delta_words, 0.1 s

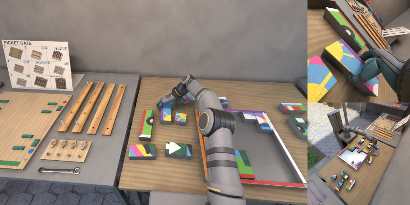R 70 639 573, 0 100 0, -100 0 5, 52, tips 12 8 105, 17 73 106, 3 73 105. Base. Camera 669, 0 71 70, 100 0 0

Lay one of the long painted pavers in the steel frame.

R right 4 up 24 cw 2 close 15t503541487i500472495m500483497
